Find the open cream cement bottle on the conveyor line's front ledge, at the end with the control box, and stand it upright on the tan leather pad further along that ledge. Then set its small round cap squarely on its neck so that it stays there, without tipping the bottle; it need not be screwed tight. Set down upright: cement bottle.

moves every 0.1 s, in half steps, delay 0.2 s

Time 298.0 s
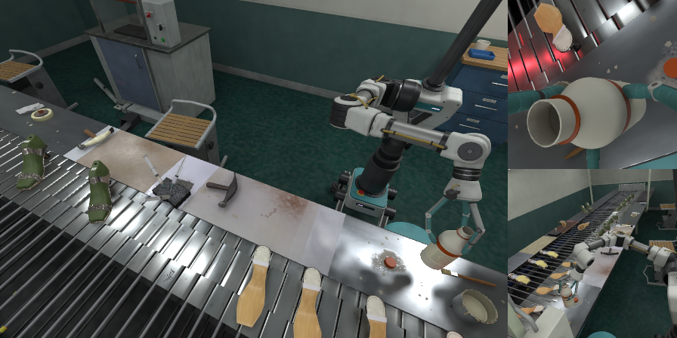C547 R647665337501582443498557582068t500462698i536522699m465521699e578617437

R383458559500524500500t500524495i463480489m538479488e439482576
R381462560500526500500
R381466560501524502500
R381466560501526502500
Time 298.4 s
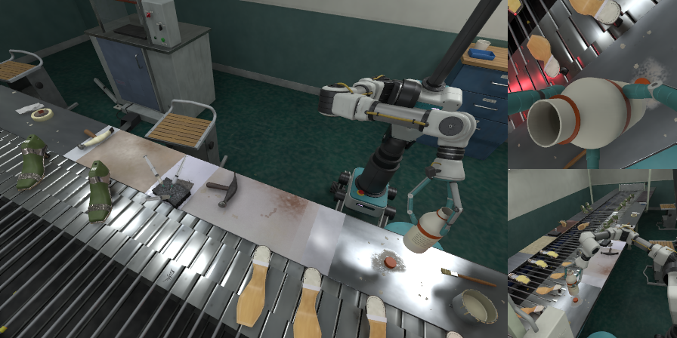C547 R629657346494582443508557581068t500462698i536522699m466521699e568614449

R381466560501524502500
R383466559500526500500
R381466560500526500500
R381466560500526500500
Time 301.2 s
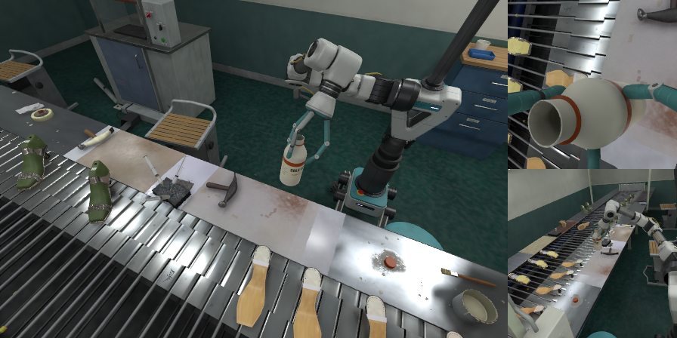C547 R533634391460582459557557559068t500462698i535524699m465522699e548616499

hold
B500499500
B500495500
Rt499521496m539482489 B499488500
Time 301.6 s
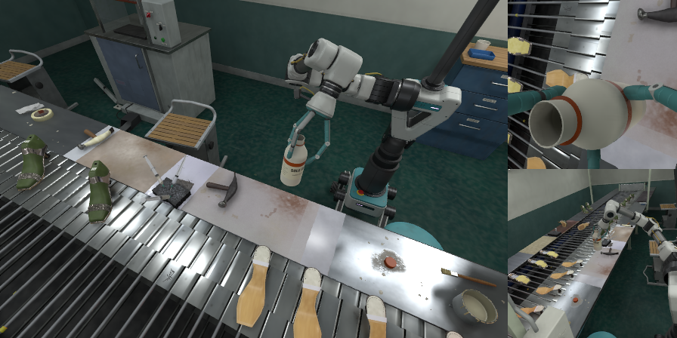C547 R533634391460582459557557559068t500463698i535524699m465522699e548616499

B498481500
B498474501
B498469501
B497463501
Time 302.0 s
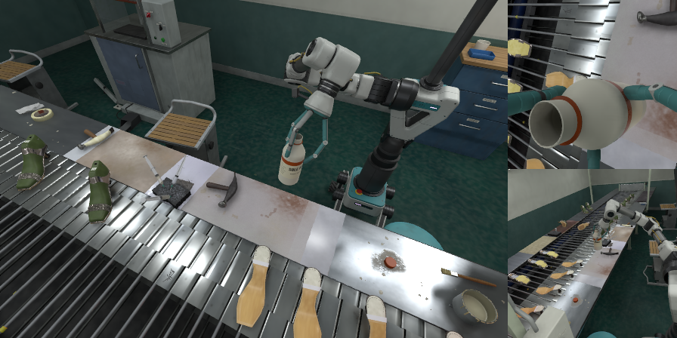C547 R529634394460582459557557559068t500463698i535524699m465522699e542616502

B496458500
Rt499521496i462480489m540482488 B496453500
B496448501
B496443501
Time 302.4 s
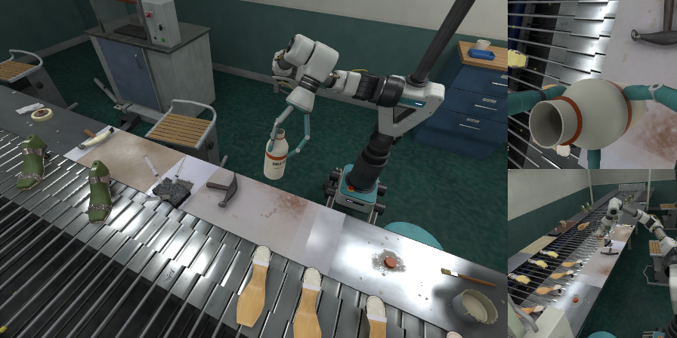C547 R515634401460582459557557559068t500463698i535524699m465522699e527616510

B496439501
B495436501
B495433501
B495431501
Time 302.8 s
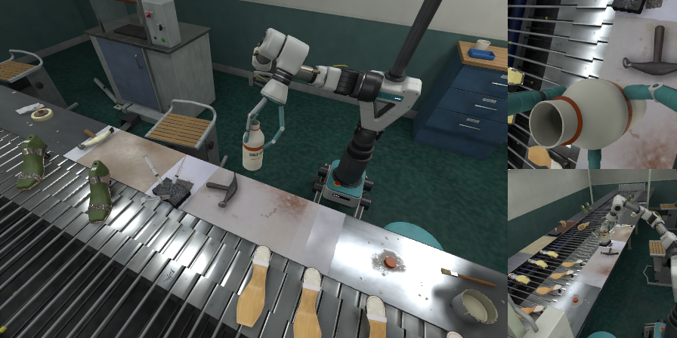C547 R494634412461582459557557559068t500463698i535524699m466523699e505616521

Rt499520496i462481489 B495429501
B494428501
B494427501
B494426501
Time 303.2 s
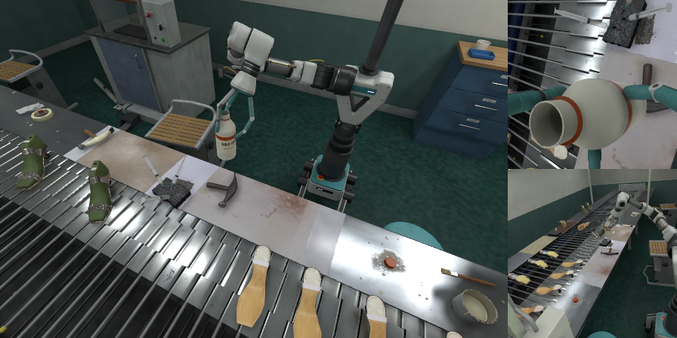C547 R468634424461582459557557560068t500463698i535524699m466523699e479616534

B495427501
B495428501
B495430501
B494431501
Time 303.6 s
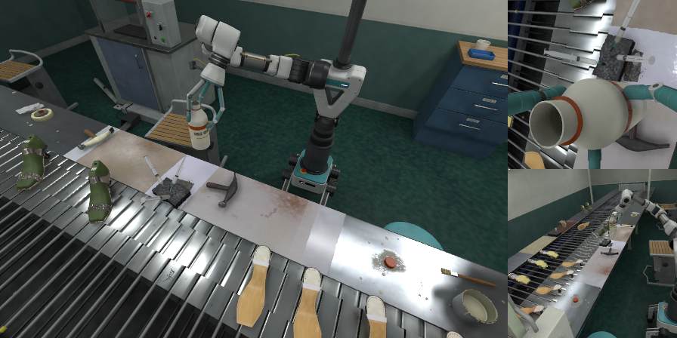C547 R442634438461582459556557560068t500463698i535524699m466523699e452616547

B495434501
Rt499519496m540482487 B495438501
B496442500
B496446500
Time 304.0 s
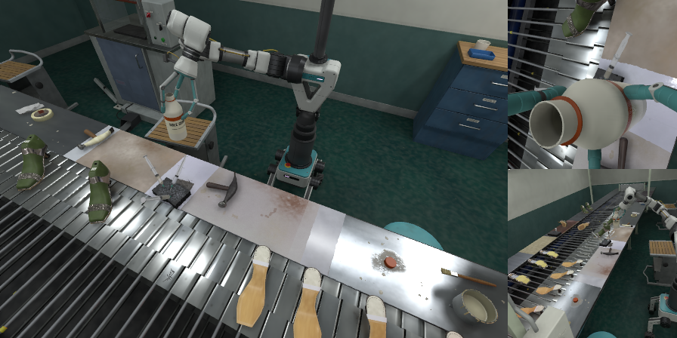C547 R417634451461582458556557560068t500463698i535524699m466523699e428616559

B496450501
B496455501
B497460501
B498466500
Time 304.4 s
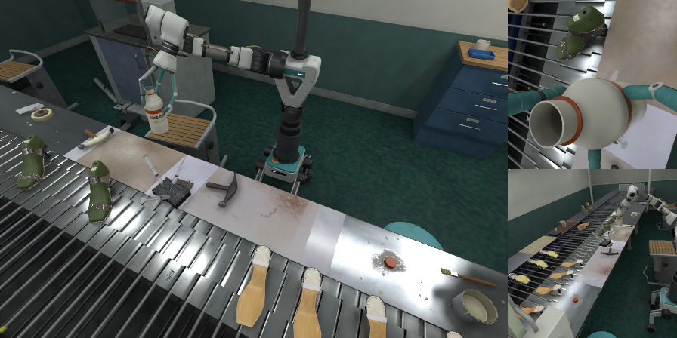C547 R398634460461582458556557560068t500463698i535524699m466523699e409616568

B498472500
Rt499519497i461482489 B498478500
B499485500
B499491500
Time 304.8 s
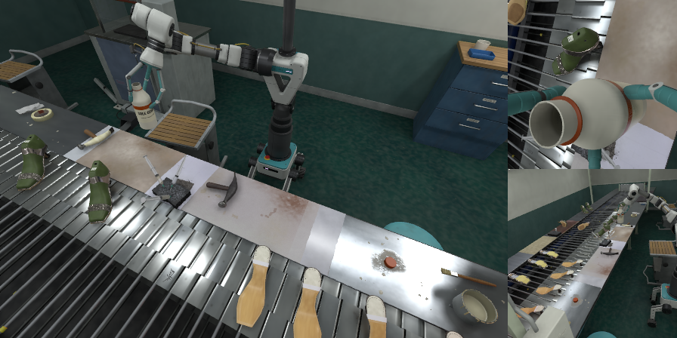C547 R386634466461582458556557560068t500463698i535524699m466523699e399615574

hold
hold
hold
Rt499518496
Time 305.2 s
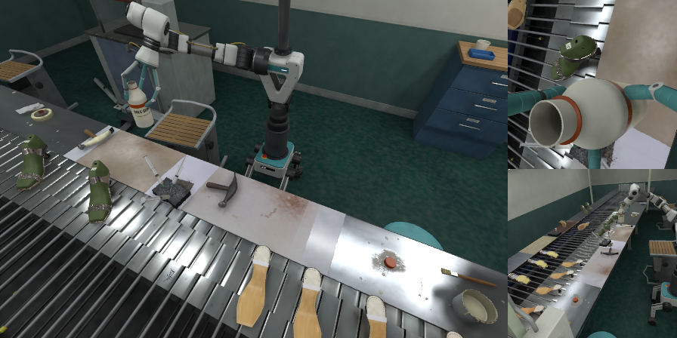C547 R383634468461582458556557560068t500463699i535524699m466523699e397615575

hold
hold
hold
hold
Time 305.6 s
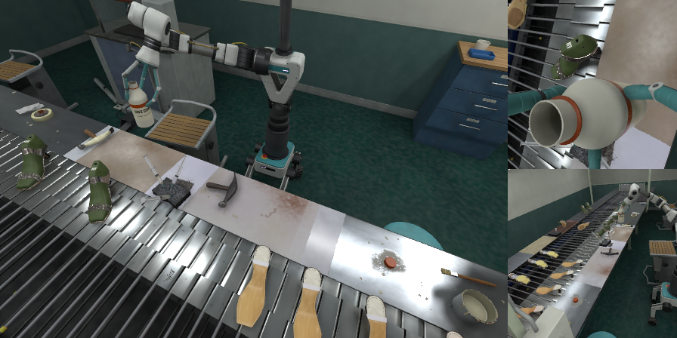C547 R384634468461582458556557560068t500463699i535524699m466523699e397616575

hold
R480506503500502500500
R454518506502506499500
R422534508501510498500
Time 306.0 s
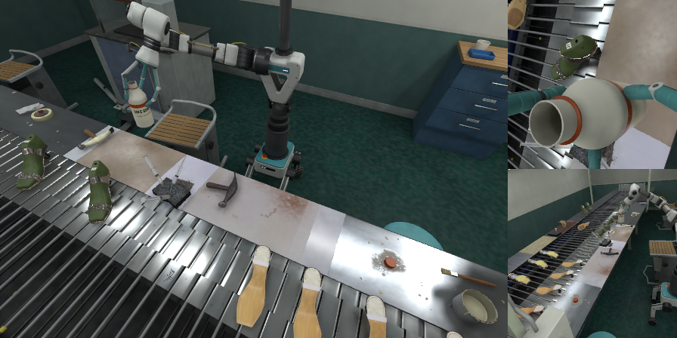C547 R383634468461582458556557560068t500463699i535524699m466523699e396616575

R401544509501512498500t499518497i461483489
R395558509501512498500
R401572509502512499500
R422592508502510499500
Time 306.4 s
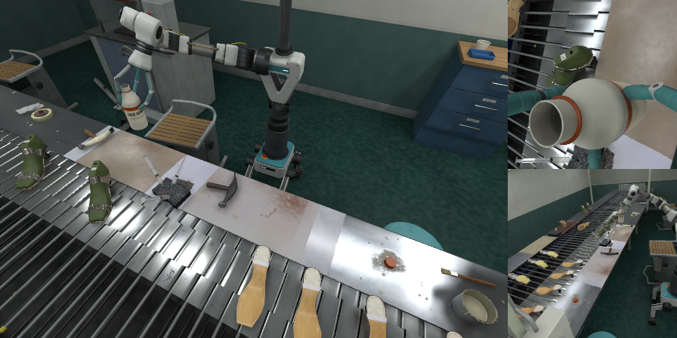C547 R371640469460583461560556558068t500463699i535524699m466523699e395619577

R446608506t499518497m540483488
R470620506t499518497
R488626503t499518497e494538524
R499622502t499517496m540483487
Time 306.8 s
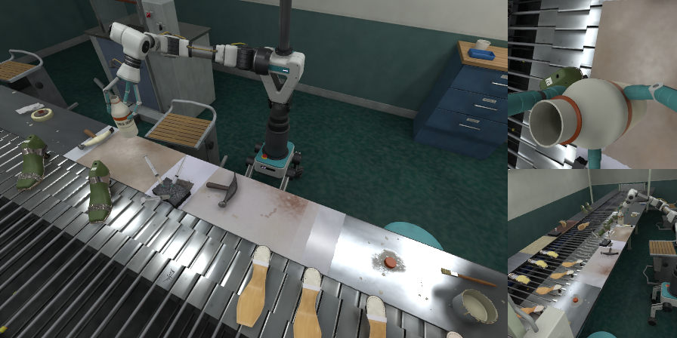C547 R358656470459584464563554555068t500463699i535524699m466523699e394626580

R503614503t499517497
R505596503500500500500t499517497
R505578503t499517497
R504558501t499517497
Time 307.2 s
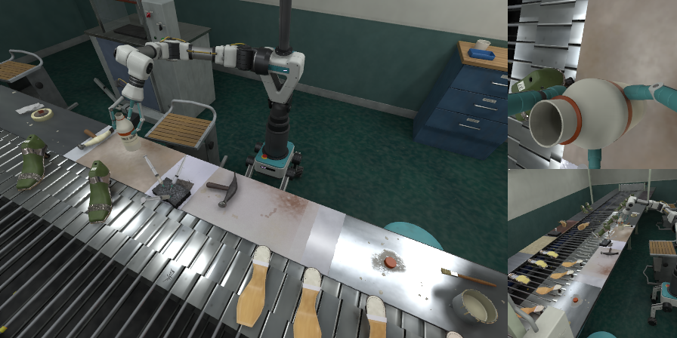C547 R356676470459584464563555555068t500463699i535524699m466523699e394631584

R504542501t499517497
R504524501t499517497
Rt499517497
Rt499517497
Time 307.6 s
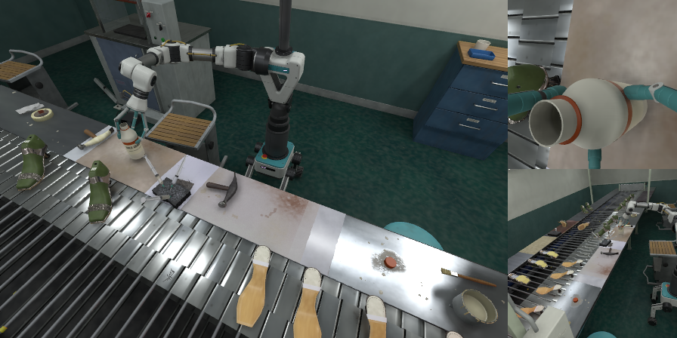C547 R356687470459584465563554555068t500463699i535524699m466523699e393634585

Rt499517497
Rt499517497
Rt499517497
Rt499517497
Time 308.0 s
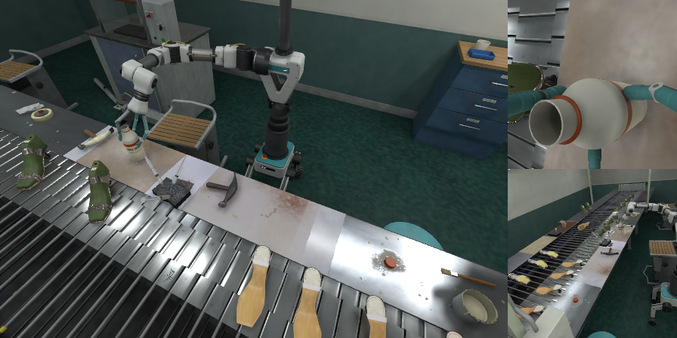C547 R356688470459584464563554555068t500463699i535524699m466523699e393634585

Rt499517497
R502492501t499517497
Rt499517497
Rt499517497
Rt499517497i461483489
Rt499517497
Rt499517497
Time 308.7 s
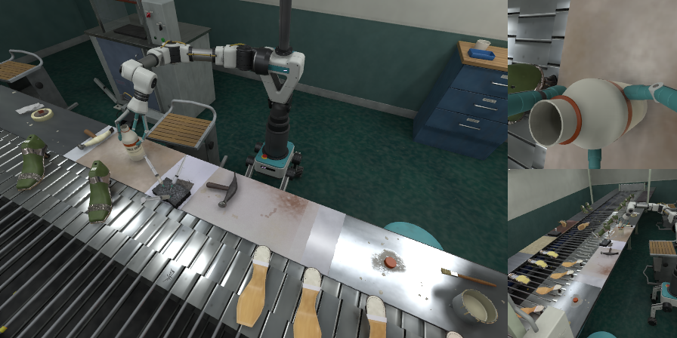C547 R356688470459584464563554555068t500463699i535524699m466523699e393634585

Rt499517497
R503496503t499517497
R503502503t499517497
R505506503t499517497
R505510503t499517497
R504510501500502500500t499517497
R502494501500500500500t499517497i461484489m540484488
Rt499517497
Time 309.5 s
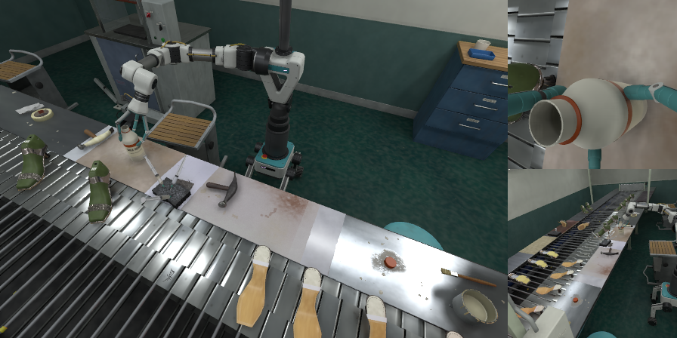C547 R356689470459584464563555555068t500463699i535524699m466523699e393634585

Rt499517497
R502494501t499517497
Rt499517497
Rt499517497
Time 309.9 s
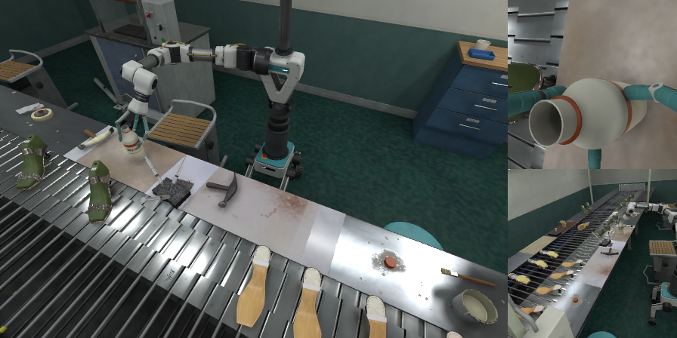C547 R356689470459584464563554555068t500463699i535524699m466523699e393634585

R502496501t499514497i466486491m534486490
R502496501500502500500t499506499i486494498m515494498
Rt500499500i501500500m499500500
Rt500499500i501501500m499501500
Rt500498500i501501500m499501500
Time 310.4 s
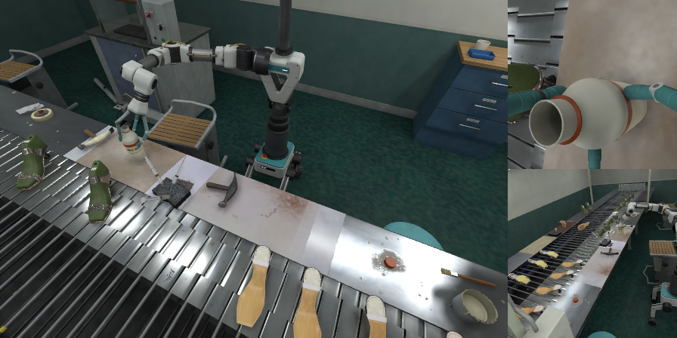C547 R356689470459584465563554555070t500462699i537525699m465524699e393634585

Rt500498500i501501500m499501500
Rt500495500i503501500m497501500
Rt500488500i509503500m491503500
Rt500486500i511503500m489504500
Ri507501500m493502500
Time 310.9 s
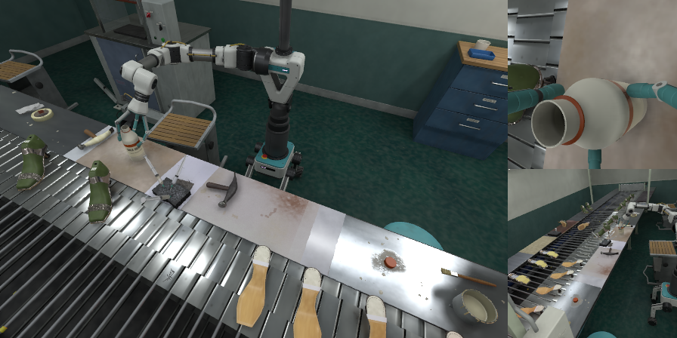C547 R356689470459584465564554555083t500455699i542527699m460526699e393634585

Rt500496501i502499500
hold
hold
R505480503
R507456504
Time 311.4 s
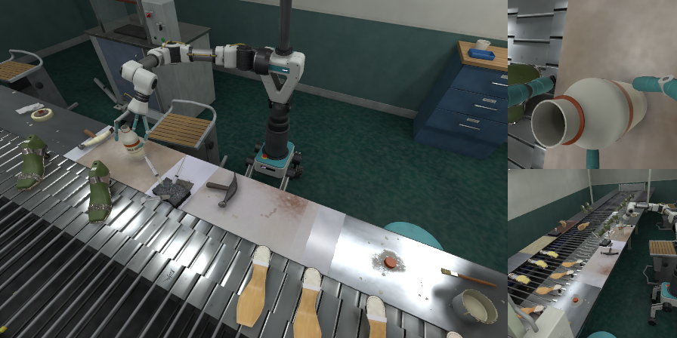C547 R356689470459584465564554555098t500445700i549528699m453528699e393634585

R508422506
R510396508
R513376509
R517366510
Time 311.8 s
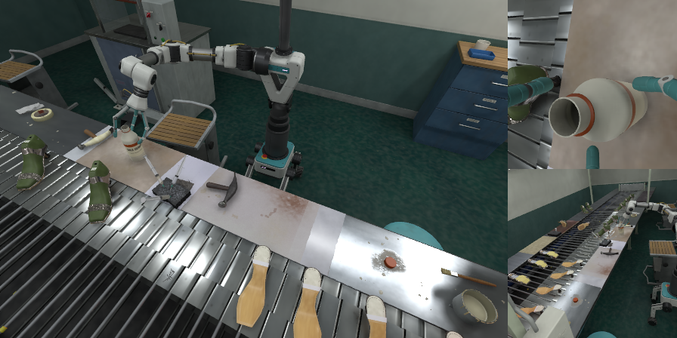C547 R357680471459584465564554555098t500445700i549528699m453528699e393632585

R535370514500498500500
R555380519500496500500e503466497
R572404521500494500500
R580426520
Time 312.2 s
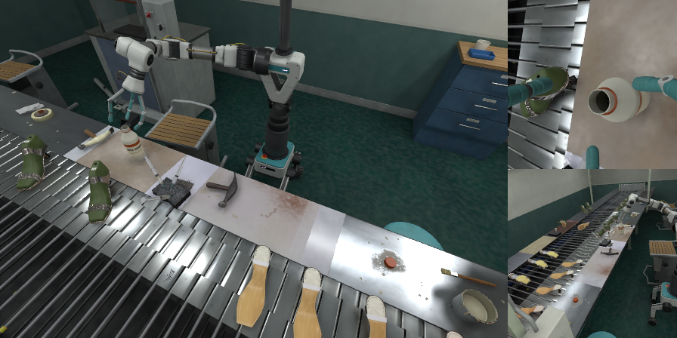C547 R361660473459584464563554555098t500445700i549528699m453528699e394627583

R564456514502496499500
R539476508
hold
hold
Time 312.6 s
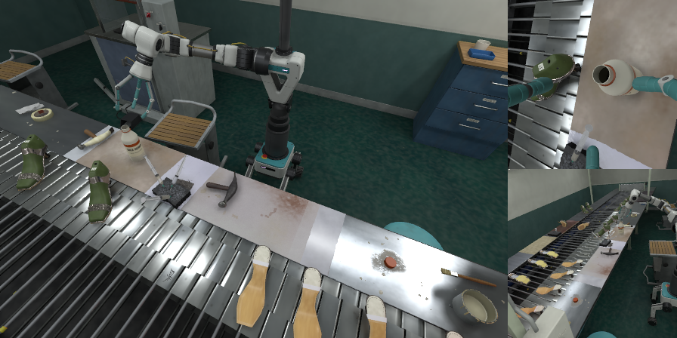C547 R371651475460584463562554557098t500445700i549528699m453528699e394624584

hold
hold
B501501502
B506505509
B515511520
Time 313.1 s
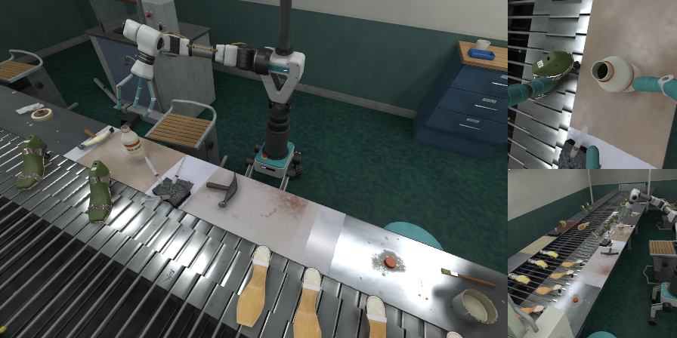C547 R372650475460584463562554557098t500445700i549528699m453528699e394624583

B524518532
R508496492501500502500 B532525544
B538532555
B544537564
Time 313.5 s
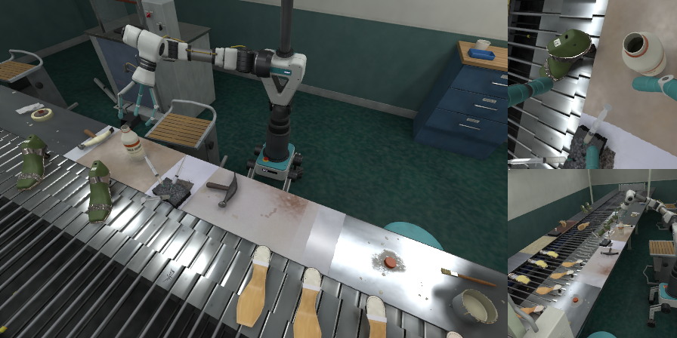C547 R384651451464584460557554562098t500445700i549528699m453528699e398624560

R506496500 B549540571
B553543576
B555545579
B555546580
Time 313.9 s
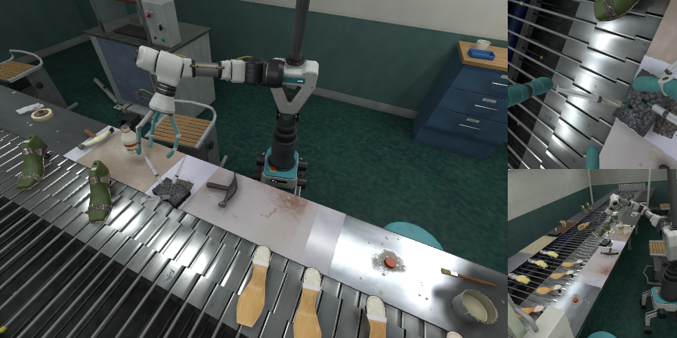C547 R422650398472584454543554572098t500445700i549528699m453528699e414623507

B554545579
B551543576
B548540571
B543536563
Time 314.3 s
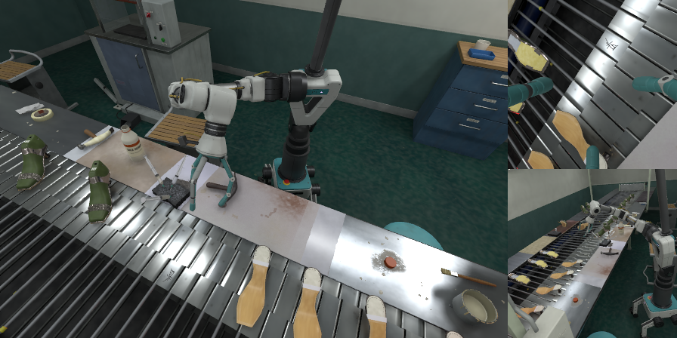C547 R477650348483584449526554580098t500445700i549528699m453528699e444624453

B538530554
B531524544
B523518533
B514511521
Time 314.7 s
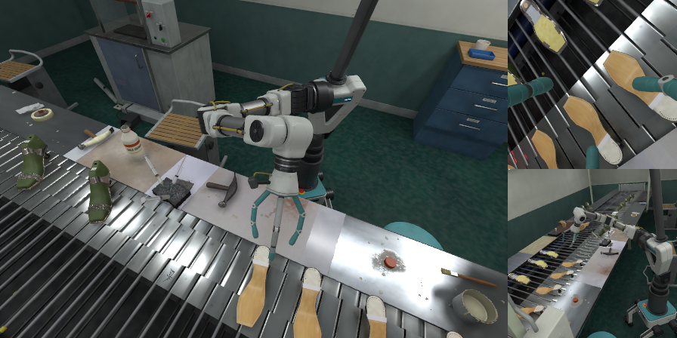C547 R522650320491584447513554583098t500445700i549528699m453528699e472624420

hold
hold
hold
R502498501
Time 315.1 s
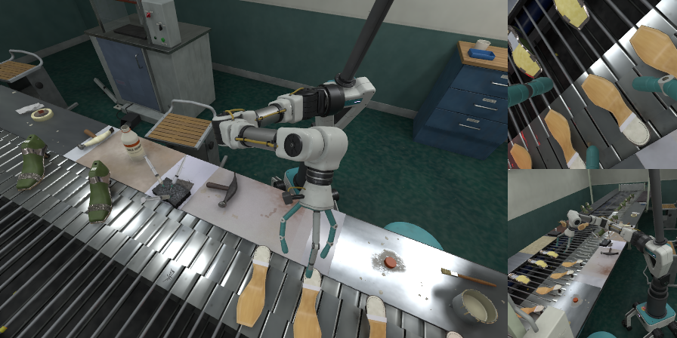C547 R533650315493584446510554583098t500445700i549528699m453528699e479624413

hold
hold
hold
hold
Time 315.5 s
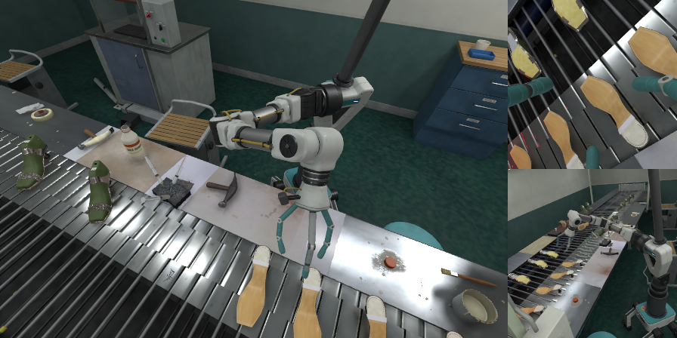C547 R532651315493584446510554583098t500445700i549528699m453528699e479624413

hold
hold
R527504509504496501500t500502500i498499500m501499500
R556512516509490502500t500505500i493496500m507496500
R593524523515484502500t500501500i498499500m502499500
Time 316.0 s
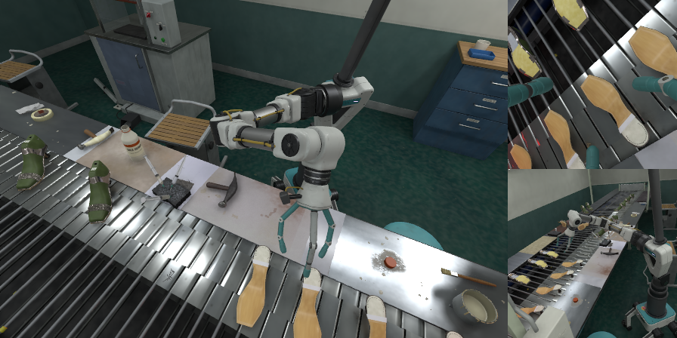C547 R532650315493584446510554583098t500445700i548528699m453528699e480624412

R615530528518480504500t500503500i496497500m504497500
R628534533522478505500t500512499i486492499m513492499
R633536533522476505500t500505500i497498500m503498500
R635536533522476505500t500504500i496498500m504498500e576490441
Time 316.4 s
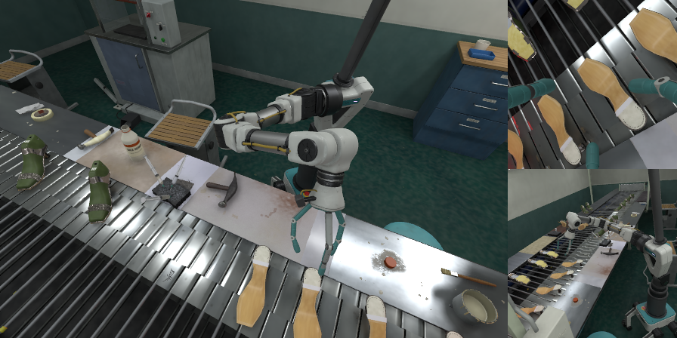C547 R547655319496588452502548588087t500449700i543525699m458525699e487623405

R635538533522476505500t500499500i503502500m496502500e577492445
R635536535524476504500i501501500m498501500e583492445
R635536535524476504500i499500500m501500500
R635538535524476504500t500501500i499500500m501499500
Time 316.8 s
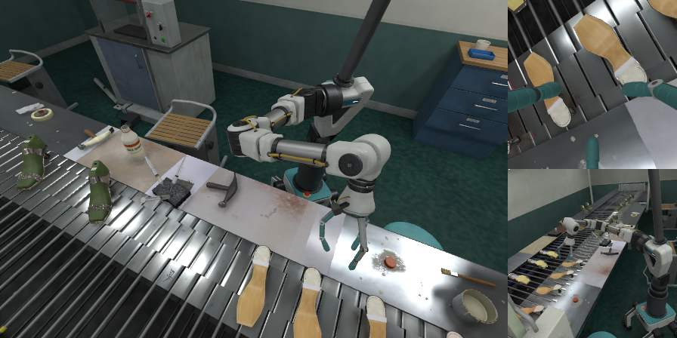C547 R568661324499593463489536593075t500455700i538522699m462522699e499621396

R635540533521476503500t500503500i498499500m502499500
R635544533521476503500t500504500i496497500m504498500
R632548532521476503500t500510498i487492498m512493498
R628560531522476505500t500503500i498498500m502498500
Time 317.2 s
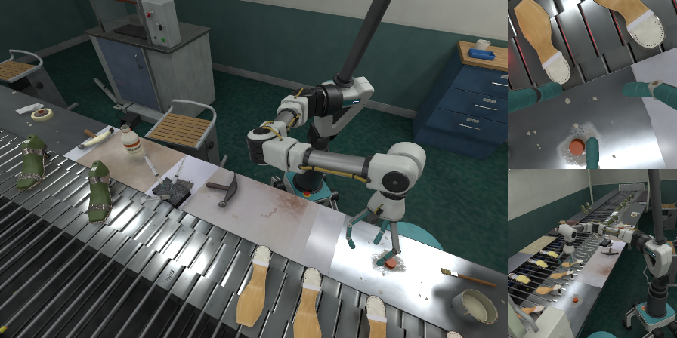C547 R590668330501597476476524594073t500457699i537522699m463521699e515621387

R619572529520478505500t500507499i492496499m508495499
R606590526519480503500t500499501i503502501m497502501
R590602522517482502500t500501501i500500501m500500501
R573608518515484502500
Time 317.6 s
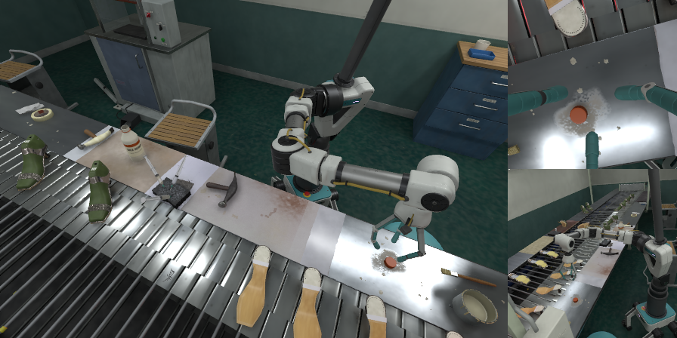C547 R610679335501599488463511592054t500465699i528516699m471516698e533625381

R560604515513484501500t500501500
R549590514511488501500
R536572511508490500500
R525544508
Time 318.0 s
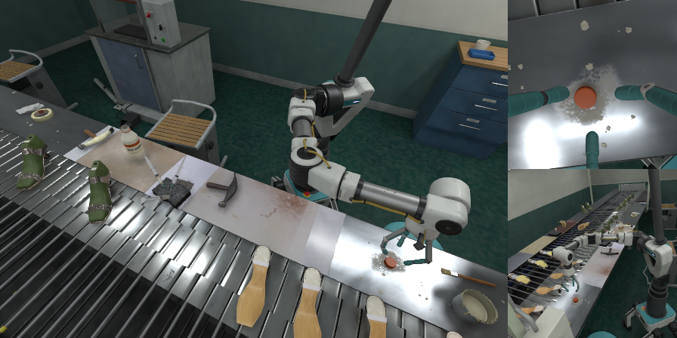C547 R622696339500600497455502589057t500465700i530517700m470517700e543634379

R512522505
hold
hold
hold
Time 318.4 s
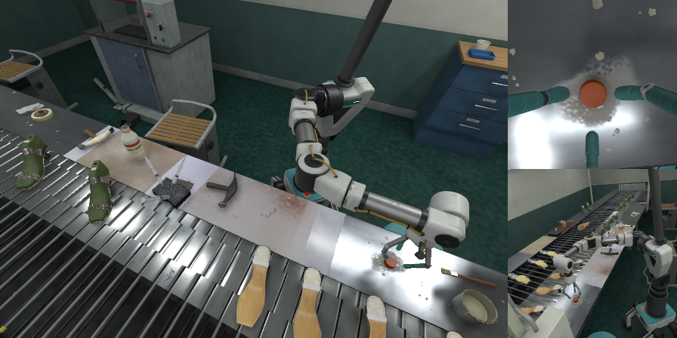C547 R626703340500600500452500587057t500465699i530517700m470517700e545637379

hold
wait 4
R501518502
R499536502
R497550503
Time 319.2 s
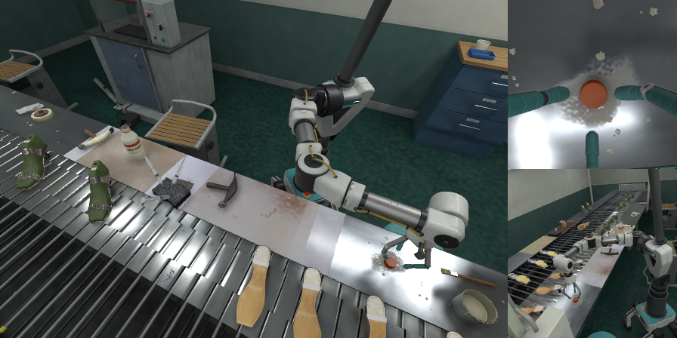C547 R626704340500600500452500588057t500465699i530517700m470517700e545637379

R498548501
R499540502e502514499
R501532502e504512499
R501520502
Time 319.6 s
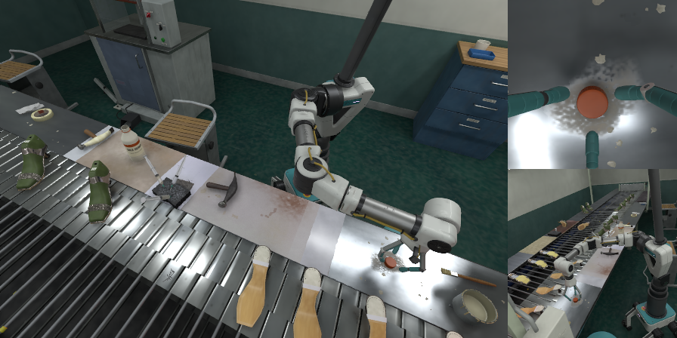C547 R625712340500600500452500588057t500465699i530517700m470517700e545641379

R501508502498500501500
hold
R501498504t500502500i497498500m503499500
Rt500505500i495497500m505498500
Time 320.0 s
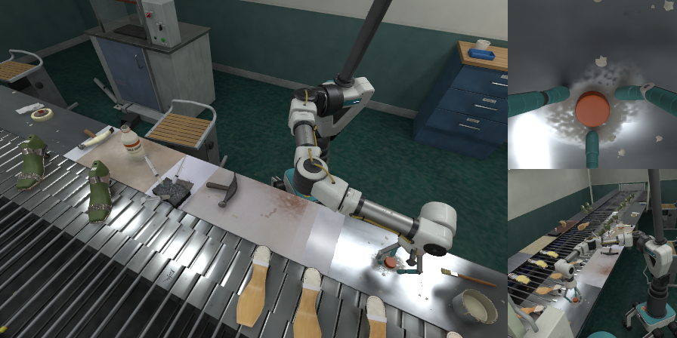C547 R625715339500600500452500588057t500465699i530517700m470517700e545641379

Rm505497500
Rt500505500i495497500m504497500
Rt500505500i495497500m504497500
Rt500505500i495497500m505497500
